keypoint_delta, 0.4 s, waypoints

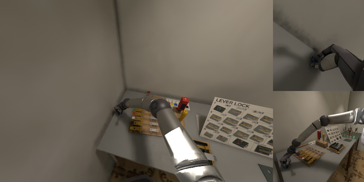R -153 676 450, 0 100 0, -86 0 51, 7, tips 13 25 105, 13 52 106, 6 37 63, -8 34 55. Base. Camera 1510, 0 68 73, 100 0 0

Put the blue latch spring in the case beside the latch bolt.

R500500500494500504506500497t500507498i501491498m500500500r500500499 B500500500
